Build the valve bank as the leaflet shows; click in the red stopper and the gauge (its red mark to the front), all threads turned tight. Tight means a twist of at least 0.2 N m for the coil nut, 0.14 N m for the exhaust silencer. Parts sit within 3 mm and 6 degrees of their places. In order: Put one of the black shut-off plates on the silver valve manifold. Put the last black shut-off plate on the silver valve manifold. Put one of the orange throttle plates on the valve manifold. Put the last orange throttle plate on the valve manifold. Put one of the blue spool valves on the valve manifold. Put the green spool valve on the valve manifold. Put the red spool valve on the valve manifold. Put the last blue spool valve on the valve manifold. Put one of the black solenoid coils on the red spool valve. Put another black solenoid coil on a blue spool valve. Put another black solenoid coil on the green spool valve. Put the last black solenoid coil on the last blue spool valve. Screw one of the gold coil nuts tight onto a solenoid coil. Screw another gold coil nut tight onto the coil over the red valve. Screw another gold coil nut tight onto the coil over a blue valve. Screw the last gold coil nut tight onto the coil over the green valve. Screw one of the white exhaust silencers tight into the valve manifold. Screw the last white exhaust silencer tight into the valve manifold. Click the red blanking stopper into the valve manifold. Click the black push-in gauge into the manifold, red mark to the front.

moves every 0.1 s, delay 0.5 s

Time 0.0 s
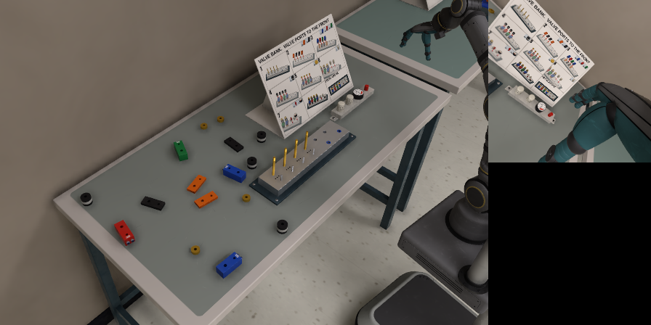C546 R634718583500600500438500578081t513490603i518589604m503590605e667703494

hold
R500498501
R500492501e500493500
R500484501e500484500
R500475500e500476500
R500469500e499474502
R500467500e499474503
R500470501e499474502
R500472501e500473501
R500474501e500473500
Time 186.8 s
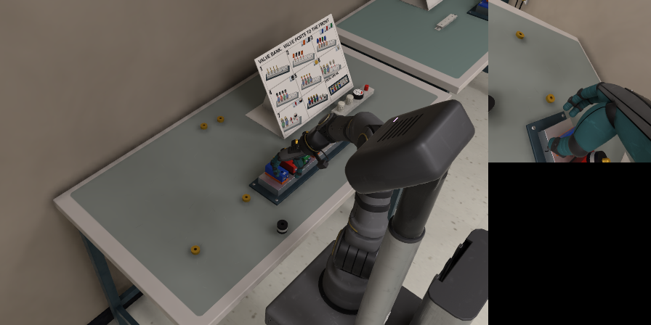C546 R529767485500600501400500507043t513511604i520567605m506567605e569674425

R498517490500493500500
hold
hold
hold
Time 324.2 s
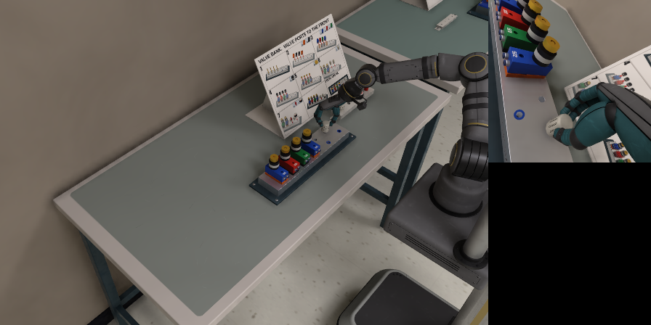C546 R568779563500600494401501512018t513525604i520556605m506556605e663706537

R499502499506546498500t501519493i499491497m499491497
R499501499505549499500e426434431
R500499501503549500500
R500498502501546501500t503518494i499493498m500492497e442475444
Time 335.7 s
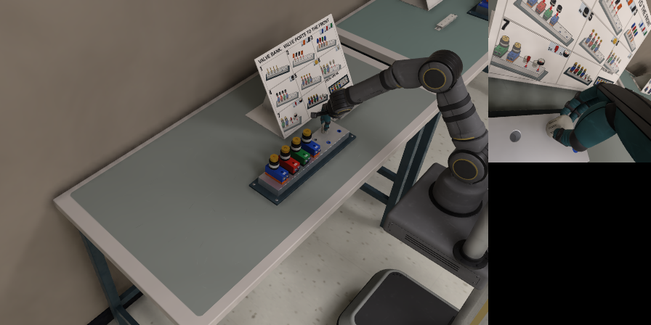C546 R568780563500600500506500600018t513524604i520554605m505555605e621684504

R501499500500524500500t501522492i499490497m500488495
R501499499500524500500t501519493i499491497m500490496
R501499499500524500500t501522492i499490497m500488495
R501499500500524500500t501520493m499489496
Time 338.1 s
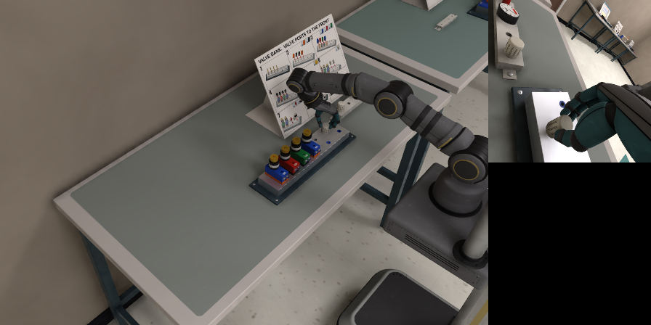C546 R568780564501600500599500486018t510524604i519554605m505556605e603719518

hold
hold
hold
hold
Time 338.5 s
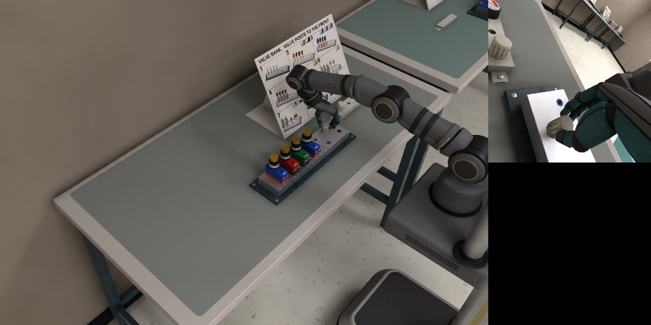C546 R568780564501600501598500478018t509524604i519554605m505556605e602722519

R500499499t508525490
Rt504513496i499495498m500493497
R500498499t500499500i500501500m500499500
Rm500501500
Rt500499500i500502500m500502500
Rt500499500i500502500m500502500
Rt500497500i500503500m500503500
Rt500496500i500504500m500503500
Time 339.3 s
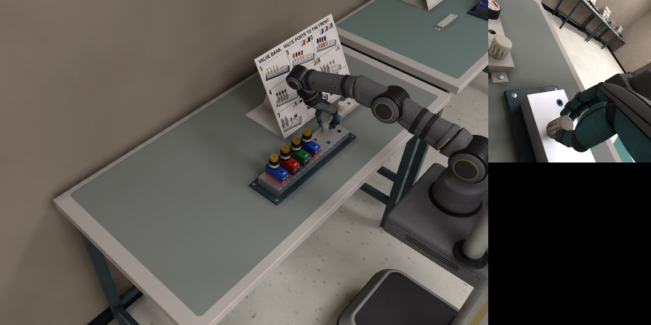C546 R568780564501600501598499478019t510523604i519554605m506556605e602722519

hold
Rt502498500i500501500m500501500
hold
R502499501i500500501
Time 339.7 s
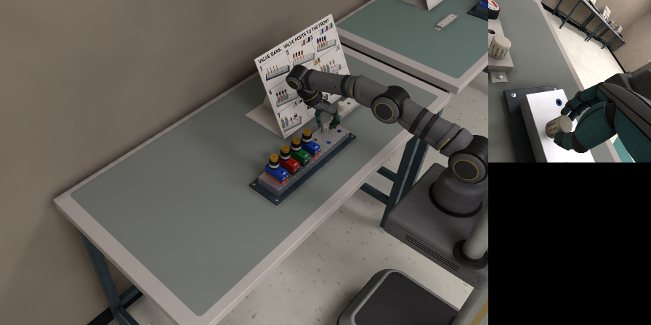C546 R568780564501600501598500478025t510521604i520557605m506559606e602722519

Rt502500501
Ri500501500
hold
R500500500
hold
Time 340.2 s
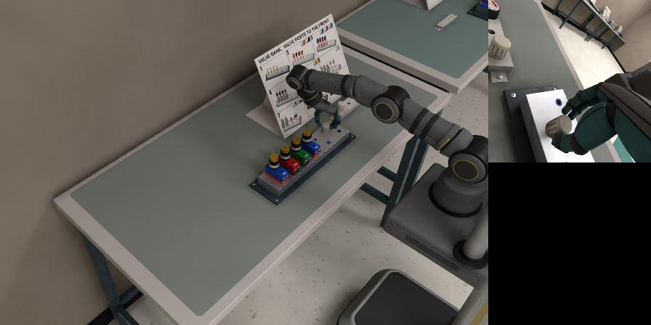C546 R568780564501600501598500478030t511518604i520560605m506561606e602722519

hold
R501489500
R501479502500498500500
R505469507500489500500
R508467514500479500500
R513471522500466500500
R515477527500457500500
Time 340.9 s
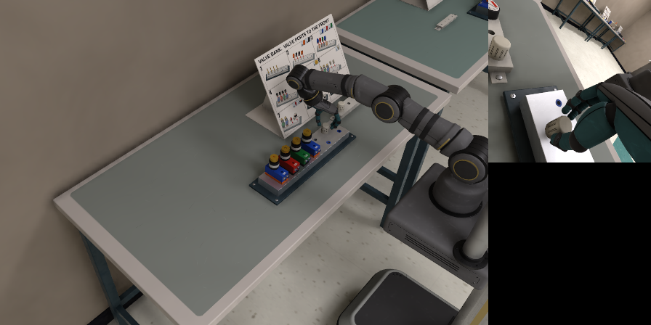C546 R568779564501600501598500478031t513518605i520561605m506561606e603721519

R517484529500451500500
R516489529500449500500
R516493529500448500500
R515495528500448500500
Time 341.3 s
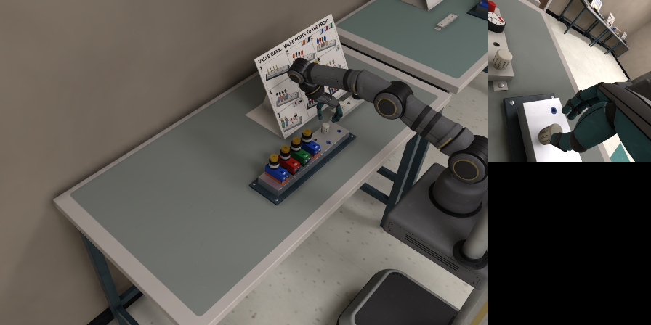C546 R569770566500600501600500492031t513518605i520561605m506561606e605712517

R515498528500448500500e534467494
R514500527500448500500
R514503528500448500500
R513506528500448500500
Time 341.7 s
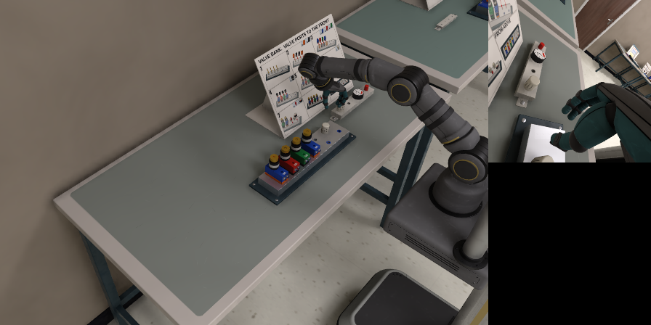C546 R575765576500600500590500544031t513518605i520561605m506561606e612697513

R513510528500448501500
R513515528500449501500
R512519525500454501500
R511523523500461501500
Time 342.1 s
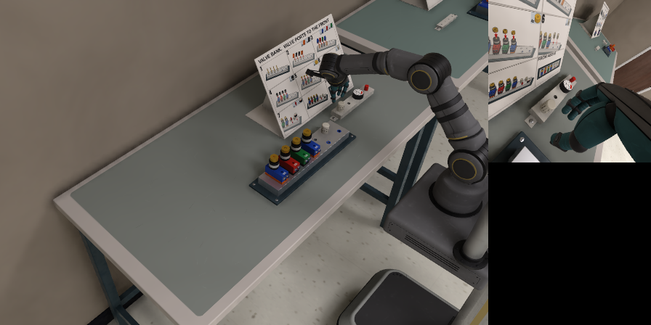C546 R579765585500600500549500587031t513518605i520561605m506561606e623687511

R508523517500472501500
R505521512500482502500
R503514506
hold
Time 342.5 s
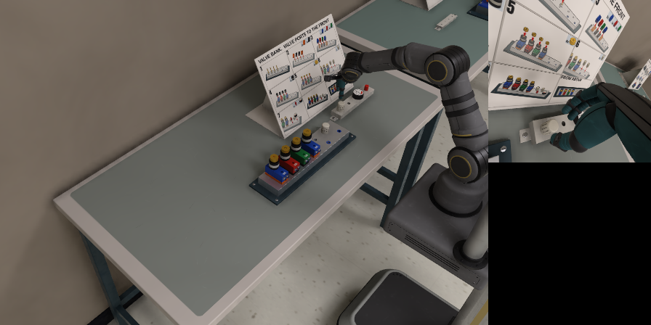C546 R583768594501600499493501600031t513518605i520561605m506561606e633685515

hold
R500501500500500500500
hold
hold
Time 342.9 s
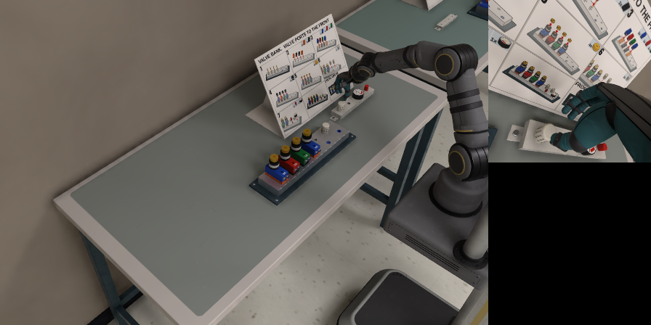C546 R586776599501600499462501592031t513518605i520561605m506561606e639689522

R500508499t500496499i500504500m500504499
R501516498501500500500
R501522498t500497500m500503500
R501521498
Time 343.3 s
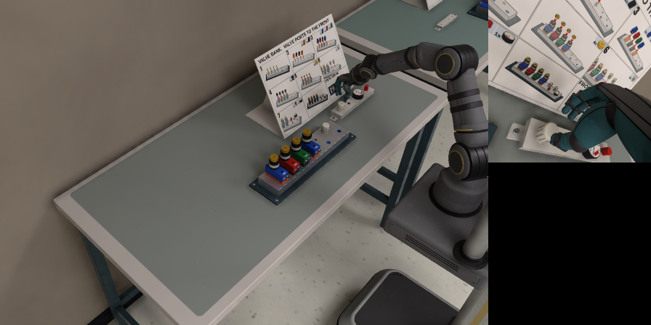C546 R586777599500600499460501592031t513518605i520561605m506561606e639689523

R501515499
hold
hold
hold
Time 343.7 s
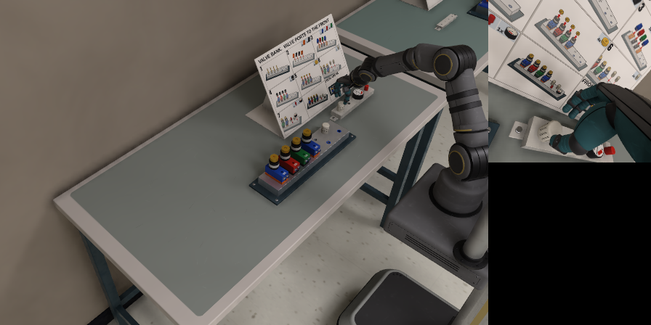C546 R586781599500600500460500592037t513515604i520564605m506564605e637690523

hold
R500499501500499500500t500507500i500495500m500494500
Rt500513500i500489500m500489500
Ri500489500m500488500
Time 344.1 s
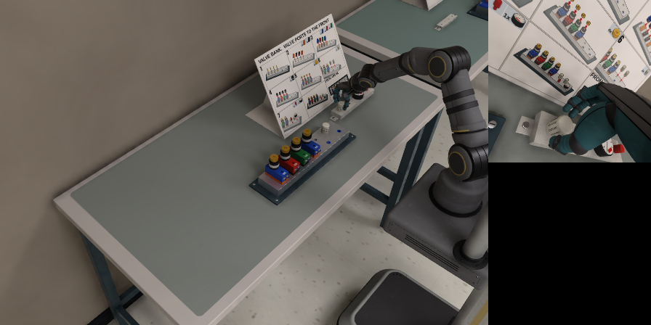C546 R586785598500600500460500592038t513514605i520564605m506565605e635691524

R500500500500499500500t500506499m500494499
Rt500502499i500499500m500498499
Rt501511497i499497499m499496498
Rt502519494i499494498m499492497
R500498500t502523492i499491497m499489496
R500490500i499490497
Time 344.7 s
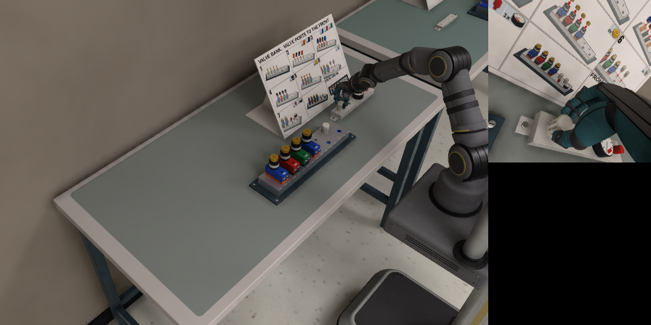C546 R586784599500600500460500591021t512522605i520556605m506556606e636691524

R499480499
R494468496500494500500
R487460490500486500500
R477456480500475500500
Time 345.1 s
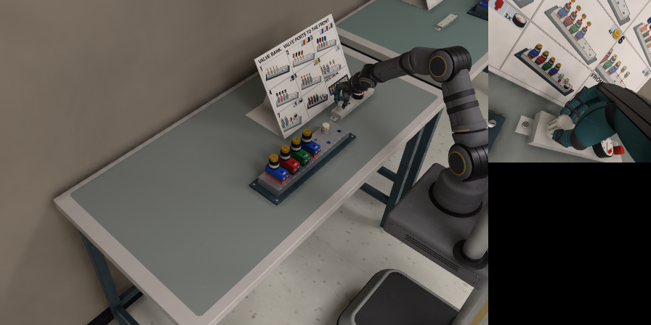C546 R586785599500600500459500591019t513524604i520555605m505556605e636691524

R467457470500466500500e536498504
R459464457500459500500
R454473448499455501500
R455487439499452501500
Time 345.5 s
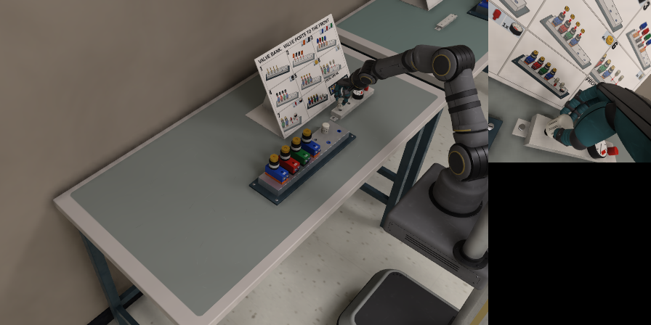C546 R585778598500600500456500590018t513525604i520555605m505556605e640688522

R459499435499451501500
R467510436500453501500
R476519441500457501500
R485525450499463501500
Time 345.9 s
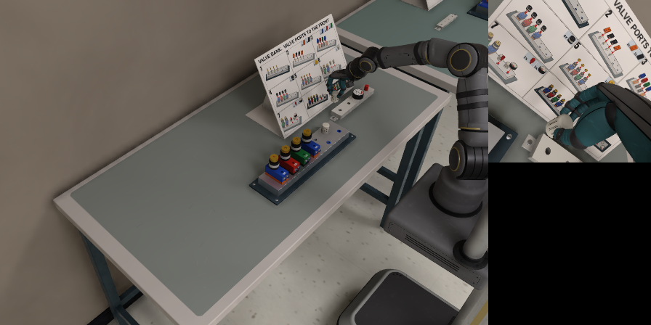C546 R575765587501600501426500568018t513525604i520555605m505556605e650688524

R492529461499470500500
R496528474499480500500
R498525485499488500500
R499516494
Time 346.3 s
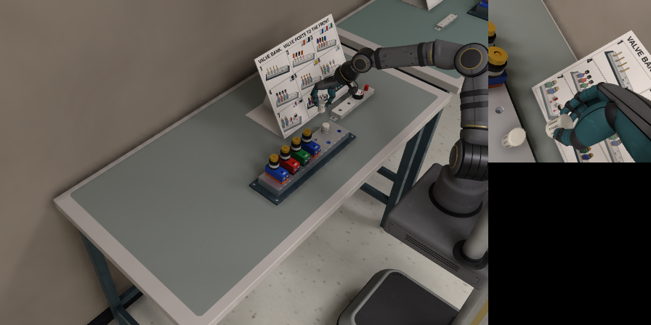C546 R562765567500600501402500520018t513525604i520555605m505556605e654695530

R500509498
R500502500
hold
hold
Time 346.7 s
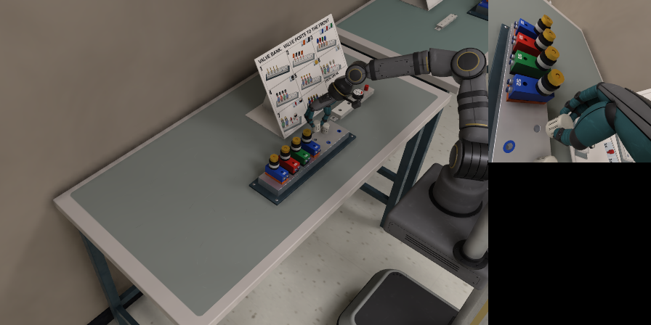C546 R559773554500600501401500488018t513525604i520555605m505556605e655703536

Rt501520493i498489497m500488495
R500501501496500501500e504511506
R501503502492500501500
R501505502492500501500
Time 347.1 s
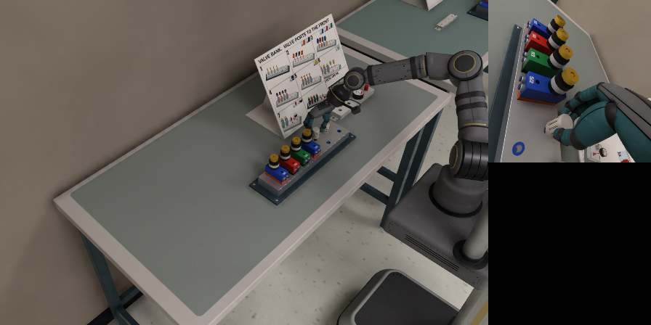C546 R559777553500600500401500485018t513525604i520555605m505556605e654704536

R501506501
R500506500
R500505500
hold
hold
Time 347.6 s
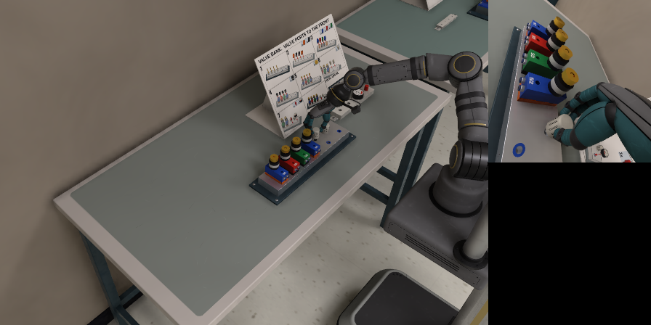C546 R559777554499600495401498485018t512525604i520555605m505556605e656708539

hold
R499500500504519498500
R499501498508537496500t500520493m500490496
R499501498508549496500
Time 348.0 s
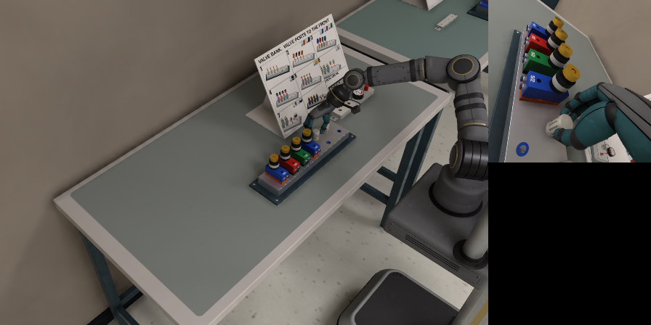C546 R559779553499600492401498485018t513524604i520555605m505555605e655710539

R500501499505551498500t501520494i499491497
R501500501502548500500e440451427
R501498502501545501500t505519494i499493498m500490497
R501498502500542501500e452483440
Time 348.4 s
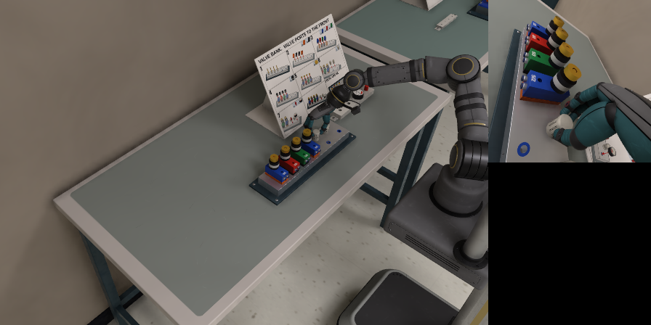C546 R559779553499600494400499494018t513524604i520554605m505555605e653702535

R501497502500533501500
R500497502i498492497
hold
hold
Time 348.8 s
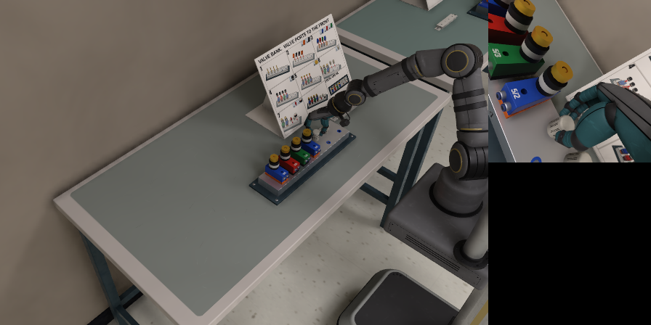C546 R559780553501600500412501548018t509524604i520553605m505556605e634682512

hold
R501500501500500500500
hold
hold
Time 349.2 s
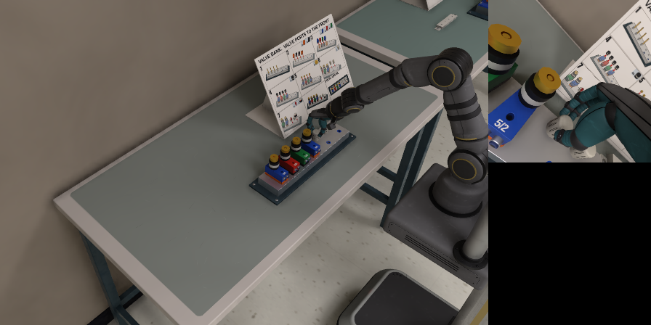C546 R559779553500600499433500574018t511524604i520554605m506556605e626680501

hold
R500499500
R500500501
hold
hold
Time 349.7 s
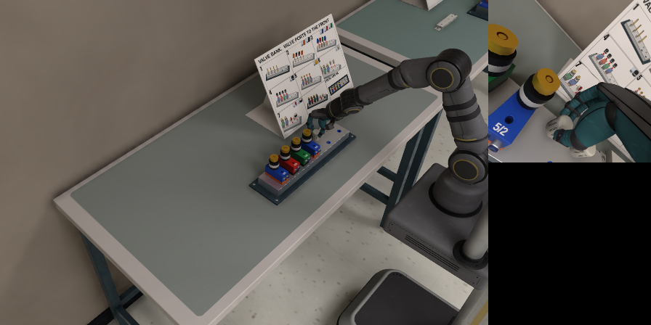C546 R559779553500600500434500575018t512524604i520554605m506555605e626680501

hold
R501499501t502513497i499495499m500494498
R501498501501499500500t501503500i500499500m500498500
Rt500499500i500501500m500501500
R499499501t500499500i500501500m500502500
R491500503500501500500t500499499i500502499m500502499
R483502506t500498500i500502500m500503500
R479502509t500494499i500507500m500506500
R479502511t502498499
R486501516
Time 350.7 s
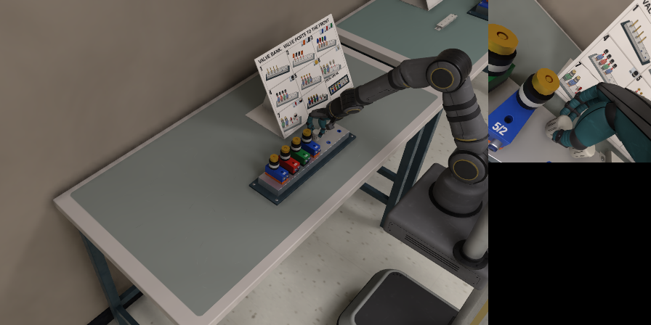C546 R559779553500600501433499574022t512521605i520555605m506556606e626680501

R492501519t502509499
R502500520t499511499
R510500518500500500500t496512499
R517500512t493509499
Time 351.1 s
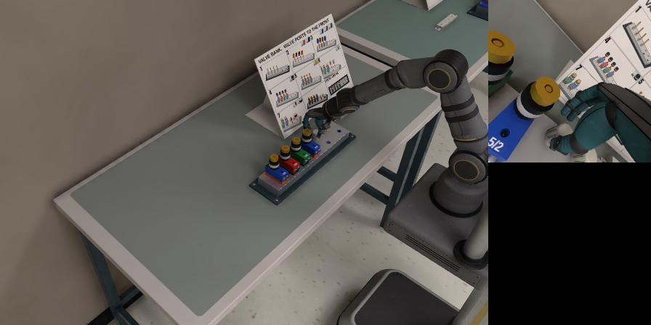C546 R554779555500600500434500575039t511509605i520560605m506561606e623683504

R520501504t491504500
R518501494t492498501
R514501487t494495502
R506501483t497493502
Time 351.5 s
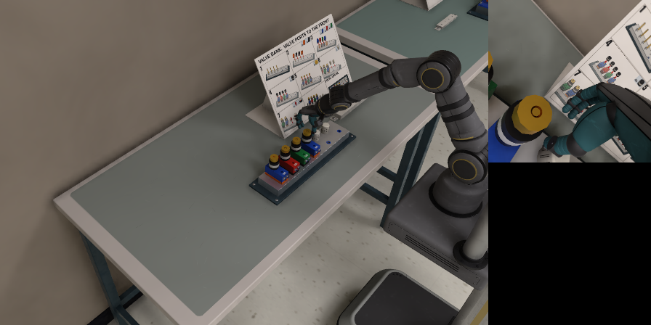C546 R551779559500600500434500575037t520514604i520563605m506563606e623685507

R499500482t500492501
R491500485t503492501
R485500489t506492501
R482500498t508495501
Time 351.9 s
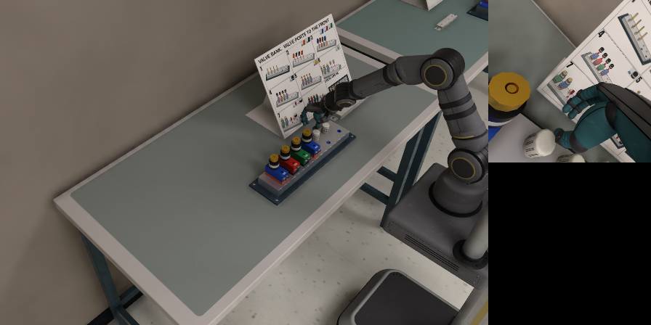C546 R557779561500600500434500575026t510524603i520563605m506563606e625683506

R482500505t510500501
R486500513t510506500
R492500518t507510500
R501500519t503513499
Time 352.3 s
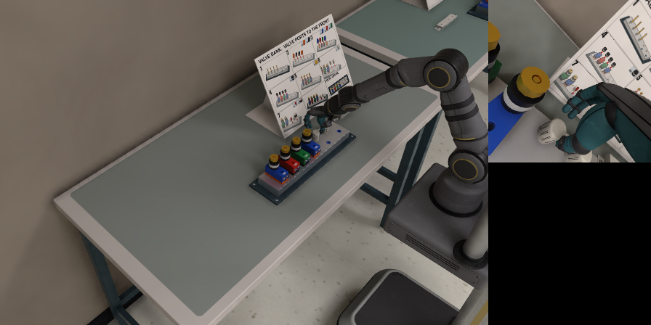C546 R557780556500600500434500575036t504514604i520563605m506563606e624682503

R509500517t498513499
R516500512t496510499
R520501504
R519501496t492499501
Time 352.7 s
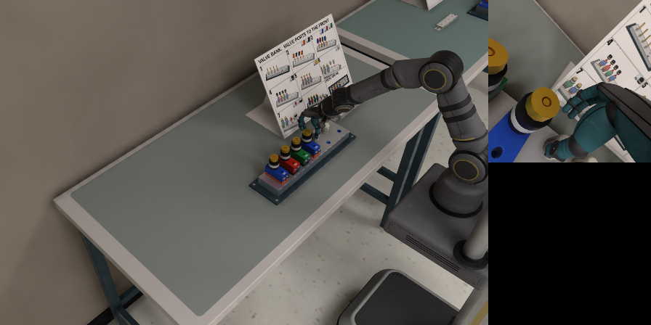C546 R552780557500600500434500575045t516506605i520563605m506563606e622684506

R515501488t490494502
R508502483t490488502
R502502481t493483503
R498502484t498480503
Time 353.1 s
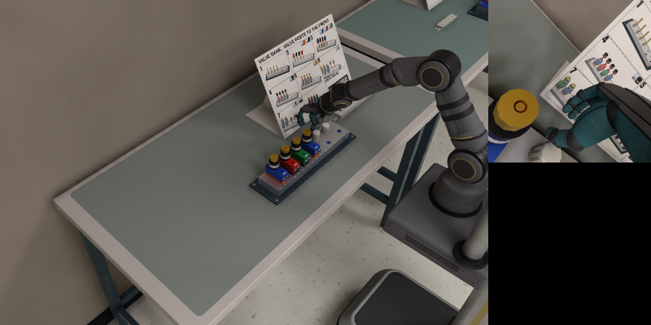C546 R553779561500600500434500575027t522523603i520563605m506563606e624684507

Rt503482502
Rt507488501
Rt506495501
Rt504504500
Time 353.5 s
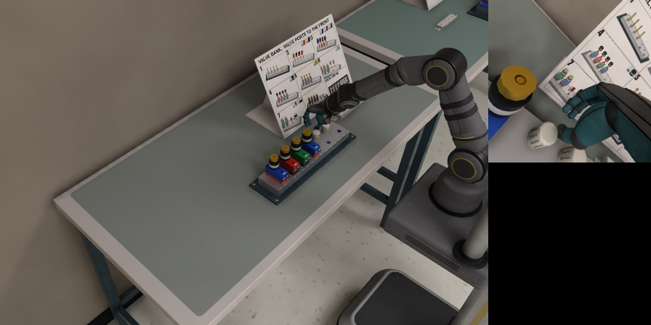C546 R558779559500600500434500575022t508529602i520563605m506563606e625682504

Rt502507500
R497500500
R491500498t501504500
R486500500t501505500
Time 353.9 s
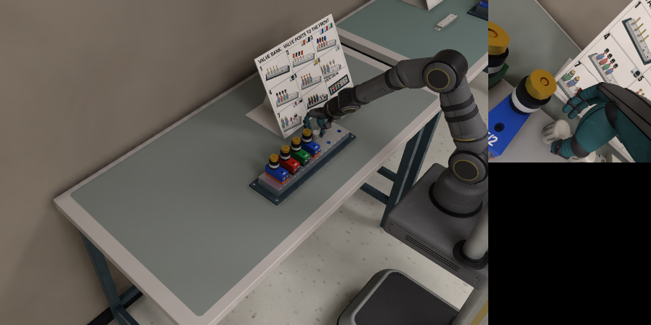C546 R557780555500600500434500575042t509509604i520563605m506563606e624682502

R482499504
R484500511t503508499
R489500517t502510499
R498500520t499511499
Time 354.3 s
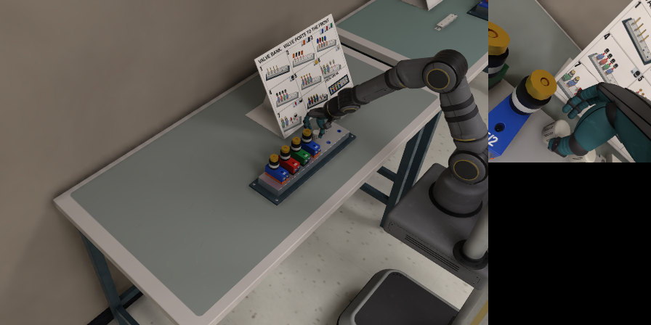C546 R557780555500600500434500575039t512512605i520563605m506563606e623682502

R506500520t497510499
R515500517t495506499
R521501511t495501500
R522500501t497498500
